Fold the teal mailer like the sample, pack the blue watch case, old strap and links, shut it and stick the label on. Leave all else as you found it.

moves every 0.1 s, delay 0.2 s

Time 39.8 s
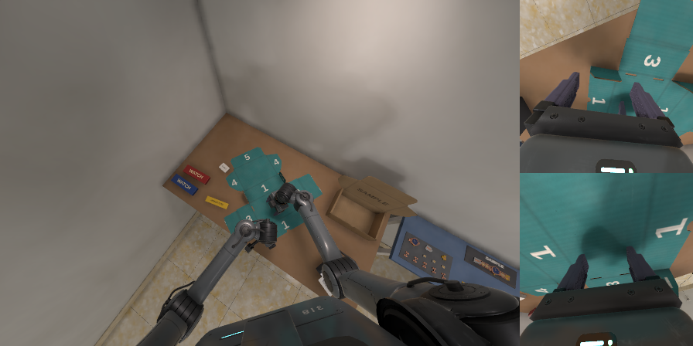C569 R517736293477597488546500411070e563651226 L507720258500600500454500589092e446650203

R501503500e512500513 L501509500
R501511500500499500500 L503526499
R503516499 L502538500
R505515496 L499542502500499500500
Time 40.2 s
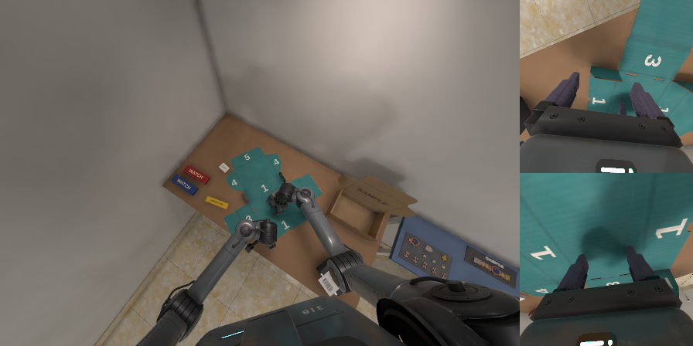C569 R517737293477597488546500411070e568650231 L508721258500600500454500589092e445650204

R505512494 L498534503
R505513494 L497515505
L498497506
L497484507
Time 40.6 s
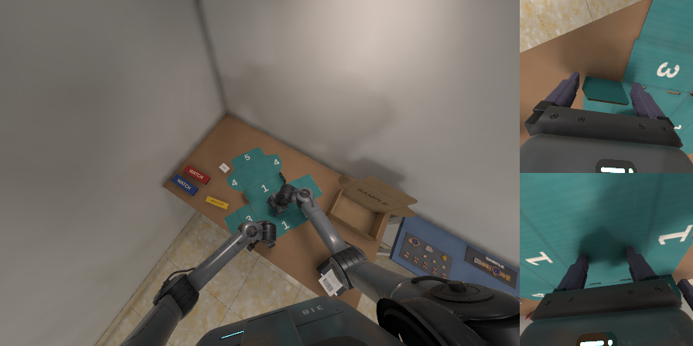C569 R518740293477597488546500411070e570650232 L507737259500600500453500588092e442648214

L495479509
L492478513
L490480517
L488482521
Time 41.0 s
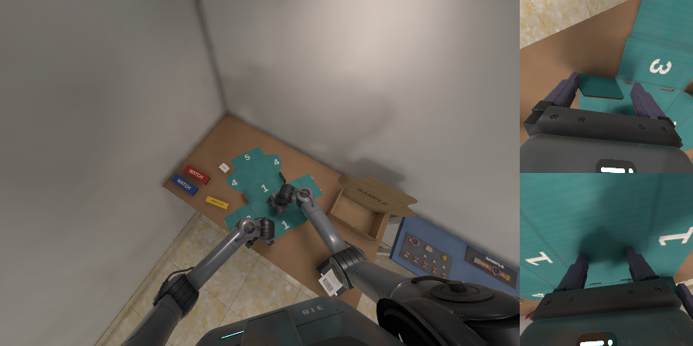C569 R518740293477597488546500411070e569650232 L506733262501600499453501589094e442648213

L486486524
L486490525
L485494525
L485498525
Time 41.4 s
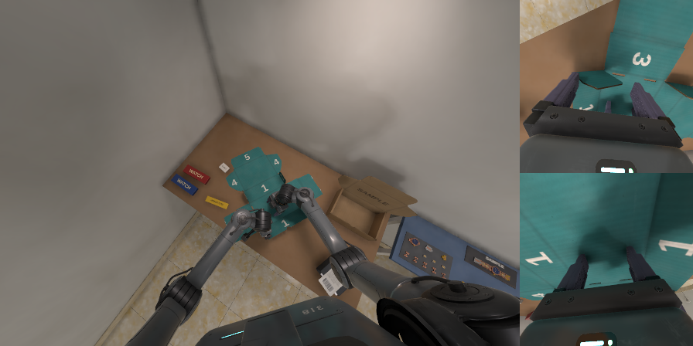C569 R518740293477597488546500411070e569650232 L503725269502600498453502588094e444648213

L486503523
L489508518
L492510511
L496508503
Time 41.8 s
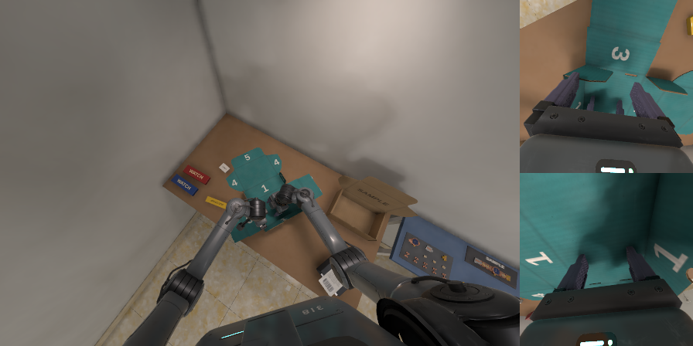C569 R518740293477597488546500411070e569650232 L498723279501600499453502588093e445647218

R504508496
R502499499
R500484500
R498463500500499501500
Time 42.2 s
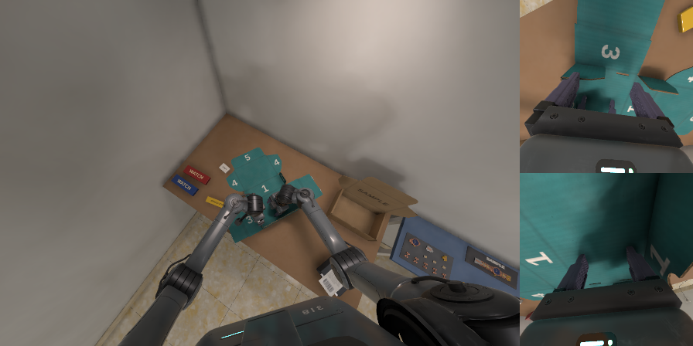C569 R518740293477597488546500411070e570650232 L496724283501600499453502588092e445646221

R500452497 L499506497
R505453492500500500500e459497474
R511465481e457495469
R518486466e479496466
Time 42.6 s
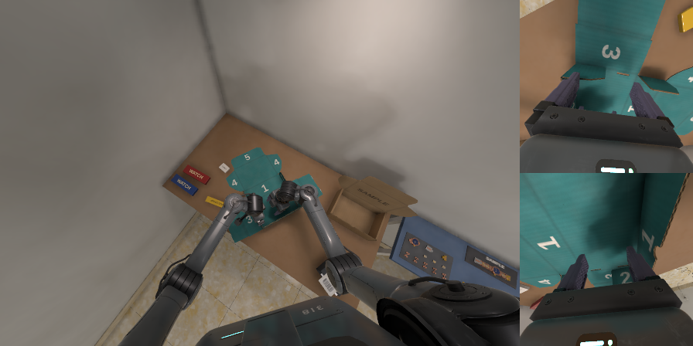C569 R517726293476596488547501412070e564651227 L496724283501600499453502588092e445646221

R519509467e516501473
R510530483e547505494
R501541500e551504514 Le493499503
R496542508e534501523
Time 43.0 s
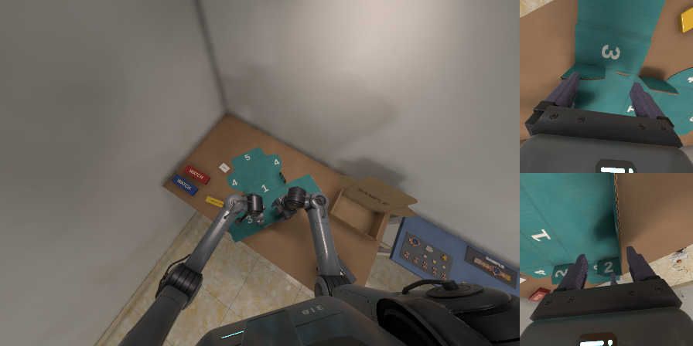C569 R523719282476596488547501412070e557650214 L496724283502600499453502588092e445646221

R495535510
R497526506 L499506497
R500518502
R502514497
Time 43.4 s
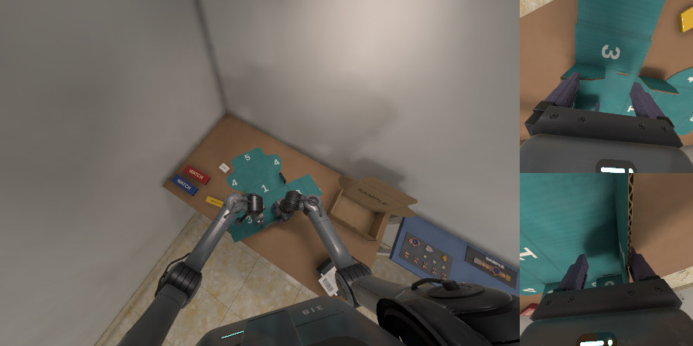C569 R522738284477597488547500412070e573651223 L496724283501600499453502588092e444645222

R503511496
R503511495
hold
hold
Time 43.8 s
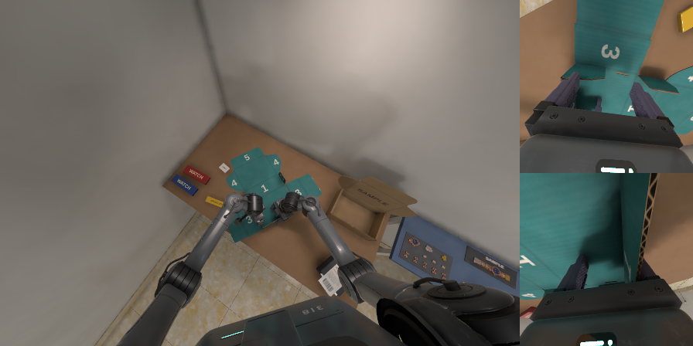C569 R522741285476596490547503412070e575651223 L496724283501600499453502588092e444645222

L495493504
L490483514
L483484531
L477494541
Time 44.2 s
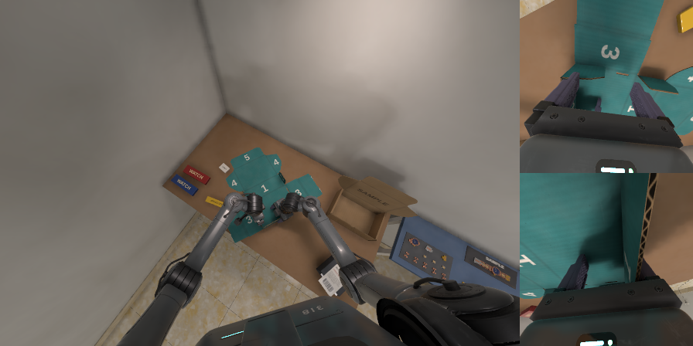C569 R522740285475596490547503412070e575650223 L495723283501600498453502588092e444645222

L474501545
L477507542500499500500
L486521526
L495535509
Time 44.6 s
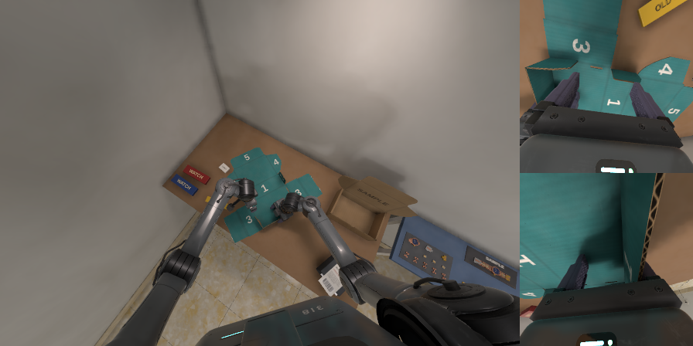C569 R522740285475596490547503412070e575650223 L486719300500600500453500588092e443640233

L500542498
L502538497
L503522494
L504504492
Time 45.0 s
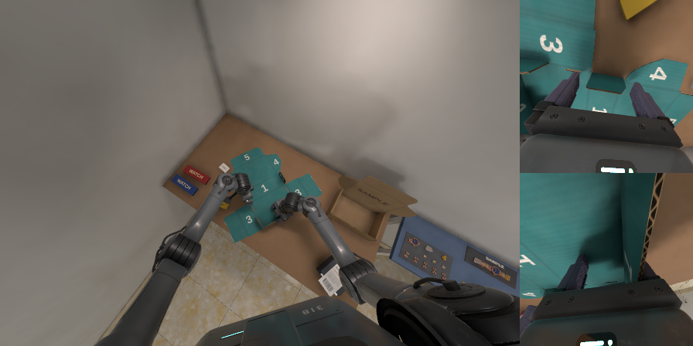C569 R522740285475596490547503412070e575650223 L482732307500600499452501588092e445635242

L504491490
L505482490
L507480488
L509481485
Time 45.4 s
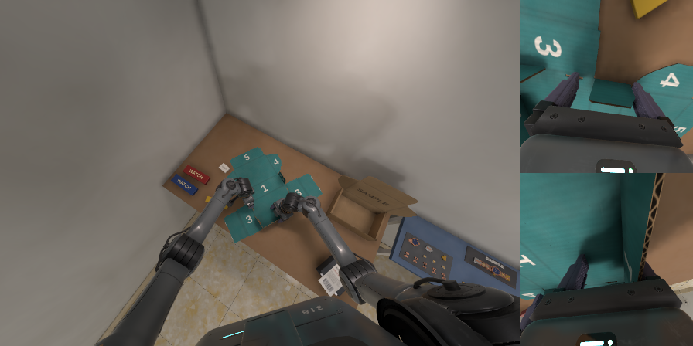C569 R522740285475596490547503412070e575650223 L483736305500600500452500588093e446636241

L509483482498500499500
L510485480496500498500
L512488478496501498500
L513491476496501498500
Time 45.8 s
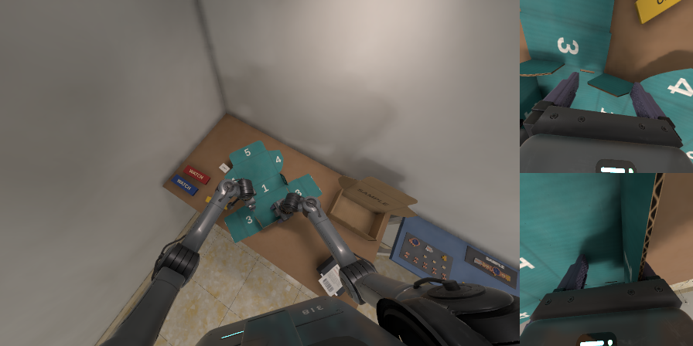C569 R522740285475596490547503412070e575650223 L486726299501600499452501588094e443641233

L514495474496500498500
L514499474
L513505474499500501500
L512509476502500502500
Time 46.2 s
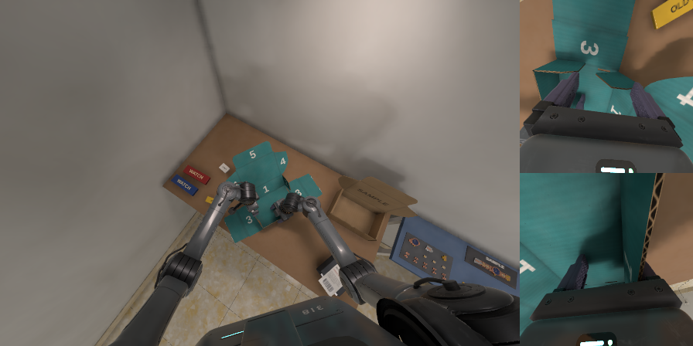C569 R522741285475596490547503412070e575650223 L491721291503600496452504588093e446644226

L510513480502501501500
L507515485501501500493
L503513490499500500500
hold
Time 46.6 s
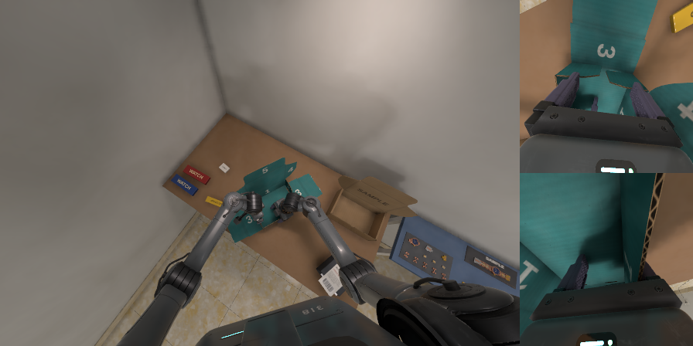C569 R522741285475596490547503412070e575650223 L495723284500600501453499588092e443646222

hold
hold
hold
hold
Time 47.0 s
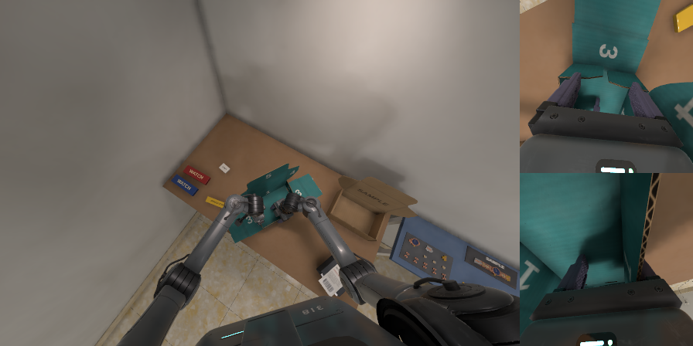C569 R522741284475596490547503412070e575651223 L495724283500600501453499588085e444646221

hold
R505485495
R509461496497501498500
R513450505498502498500e465500487
R519455511499503498460e447498493
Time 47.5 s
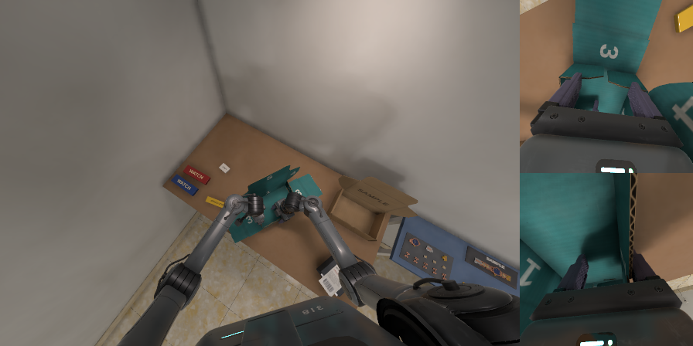C569 R524735284476596489547502412070e575651222 L495723283500600501453499588085e444646221

R529469517500510495460e453497497
R541485524500521491460e484499502
R549494530500527489500e513501508
R550496535502528489500e528502513
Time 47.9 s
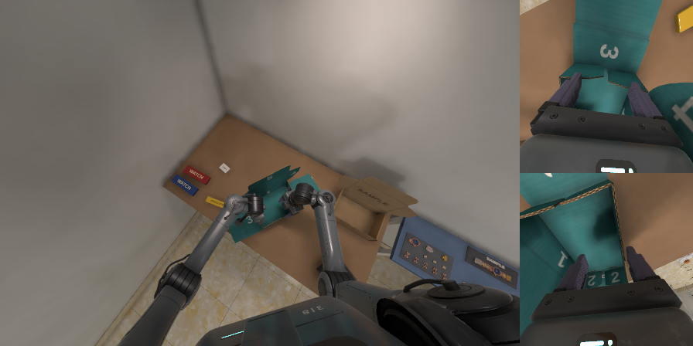C569 R534719290480598492536499407070e557650217 L495723283500600501453500588085e444646221

R550498535502528489460
R550500534502528489460
R543503532501529491470
R535506527500531496500
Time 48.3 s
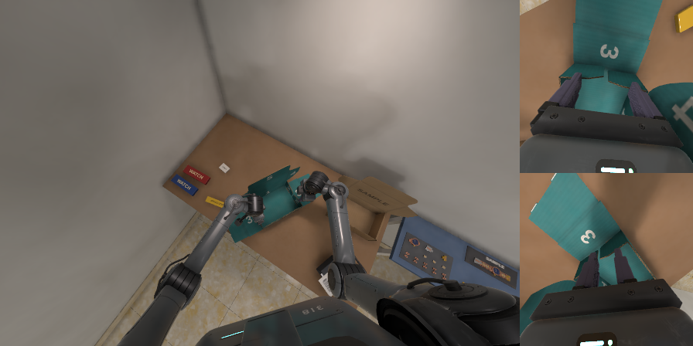C569 R558718308496600500488499401030e569651225 L495724283500600500453500588085e444646221

R529509523500532499500
R528511522500532500500
R528511523501532500500
R528512523501532499500
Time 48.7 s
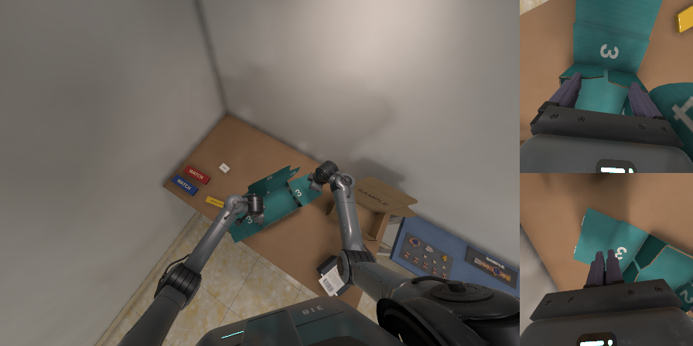C569 R570721318500600500448500414001e574650232 L495724283500600500453500588085e444646221

R526522521500528499500
R524535520500521500500
R518531514500513500500
R508514505
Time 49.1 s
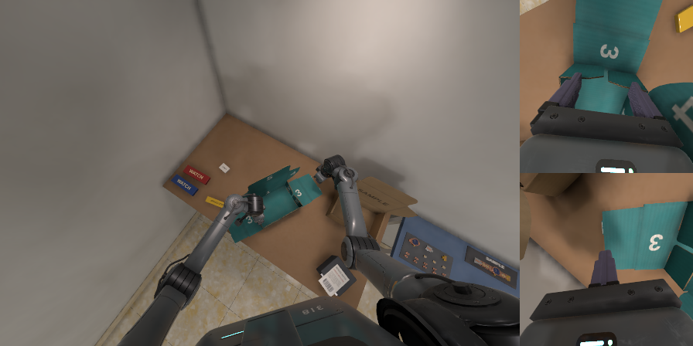C569 R582729329500600500416500446000e578648242 L495724283500600500453500588085e444646221

hold
R500502497500500500500
hold
hold
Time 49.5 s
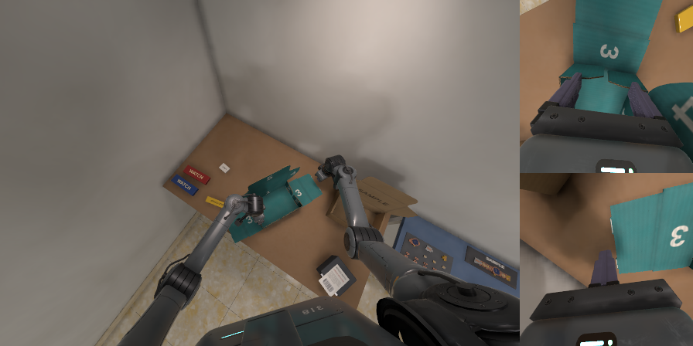C569 R585734332500600500412500452000e580646249 L495724283500600500453500588085e444646221

R500506497
R499516495
R499520495
R499516497
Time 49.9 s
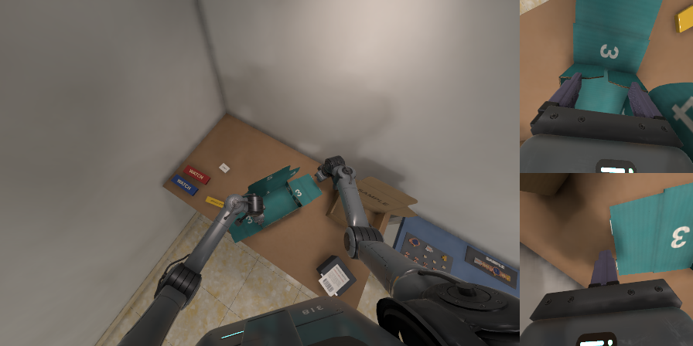C569 R585737331500600500412500453000e580645249 L495724283500600500453500588085e444646221

R497509497
R494503495
R493503494500500500500
hold
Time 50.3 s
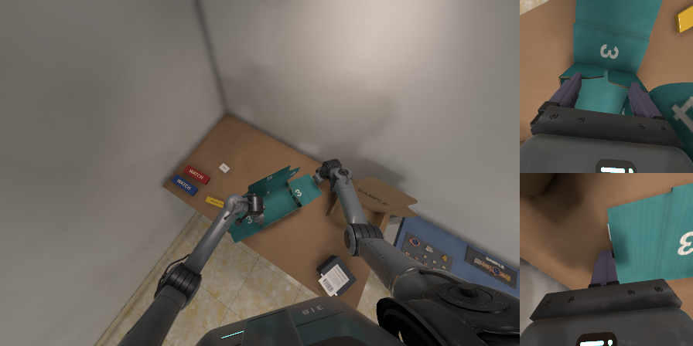C569 R584742331500600500412500453000e580645251 L495724283500600500453500588085e444646221

R497497495
R496488495
R494482494
R492480493
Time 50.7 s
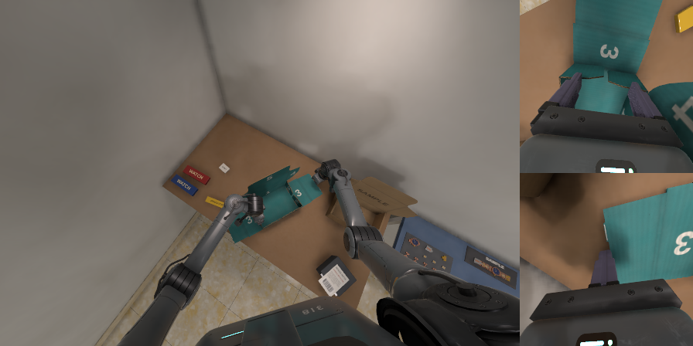C569 R583740330501600501412501453000e580645249 L495724283500600500453500588085e444646221

R489481491
R486483490499500501540
R483488488499500501540
R479494486500500501540
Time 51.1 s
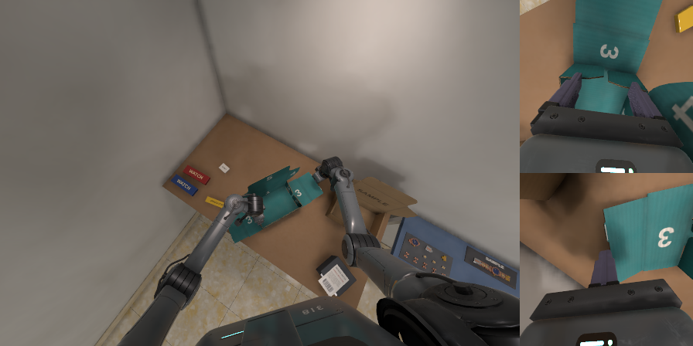C569 R580731329501600501412501453000e578647244 L495724283500600500453500588085e444646221

R477500485499500501540
R473506482498500502540
R483498488499500502529
R488491491499500502500
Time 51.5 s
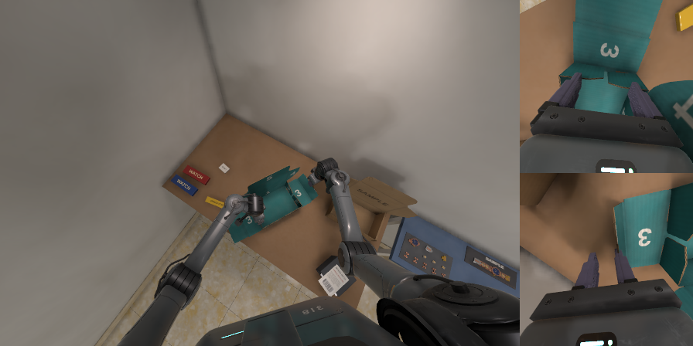C569 R572728324500600500412501453038e575649238 L496724283500600500453500588085e444646221

R487488490498500504500
R484488489496500506500
R480491487495500508500
R477493486496500508500
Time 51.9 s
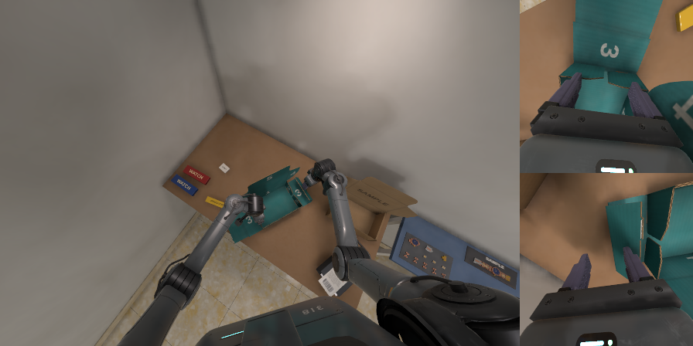C569 R566723321496600498412495453060e570650235 L496724283501600500453500588085e444646221

R475497485496500508500
R474502484496500508500
R473505484496500506500
R474506484498500504500
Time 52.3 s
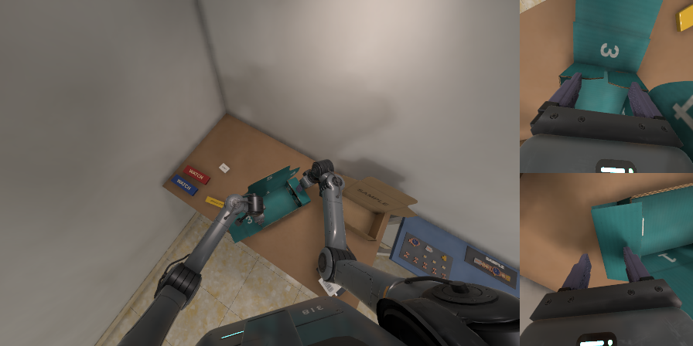C569 R556721316484598492413482454060e559650233 L496724283501600500453500588085e444646221

R476507486501501503500
R478507487503501503500
R483508491507501502500
R486510495511502500500
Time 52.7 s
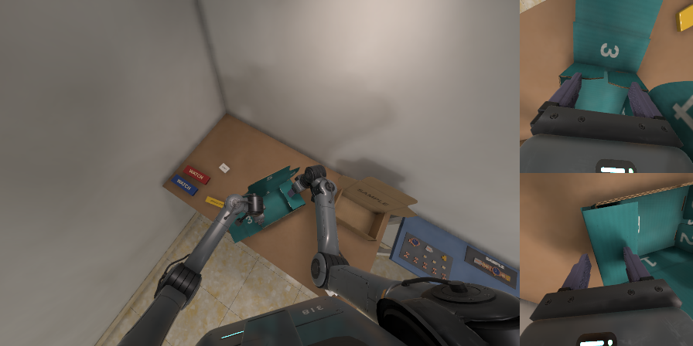C569 R545723310478597491414476454060e553649229 L496724283501600501453500588085e444646221

R492512500516503499500
R495514504522503498500
R501515507524502498500
R507515508523502500460
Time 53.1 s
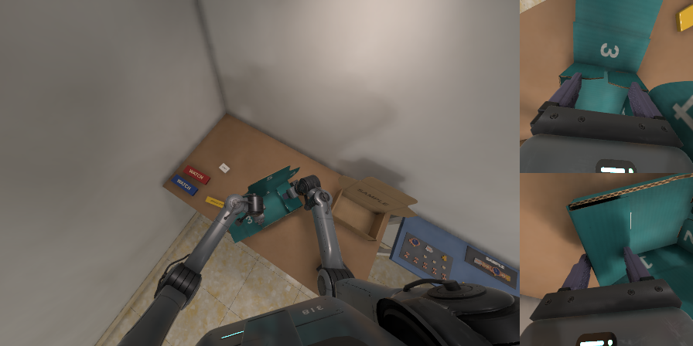C569 R540727310478597511413486453060e557650219 L496724283501600501453500588085e444646221

R510513508517501501460
R509512505509500500460
R507511504504500500460
R506510503503500501468
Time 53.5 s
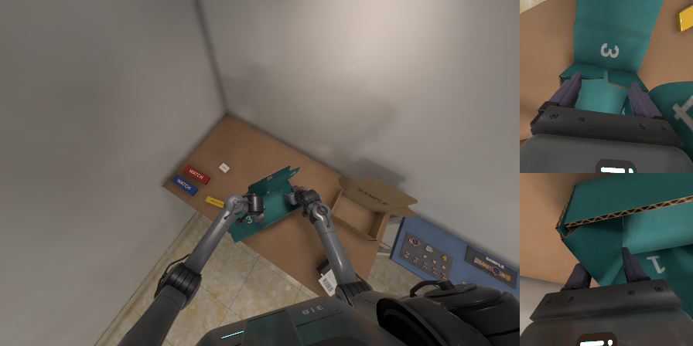C569 R541733313479590538412499453047e569650210 L496724283501600500453500588085e444646222

R506508502
hold
R503503500
R501502499500501499505
